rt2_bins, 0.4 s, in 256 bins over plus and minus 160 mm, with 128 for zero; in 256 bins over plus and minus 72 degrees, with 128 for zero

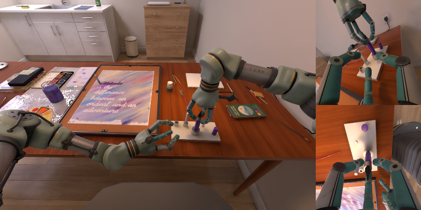R 512 -174 877, 0 0 -100, -78 63 0, 25, tips 0 -20 147, 18 10 147, -17 10 147. L 459 -56 849, 45 -89 0, -89 -45 0, 44, tips 0 30 147, 26 -15 147, -26 -15 146. Base. Head 0 42. Camera 110 0 1310, 74 0 -67, 0 -100 0

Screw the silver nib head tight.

0 128 127 128 128 128 211 211 128 128 128 128 128 128 128 128 128 128 128 128 128 128 128 175 128 128 128 128 128 128 128 128 128 128 128 128 128 128
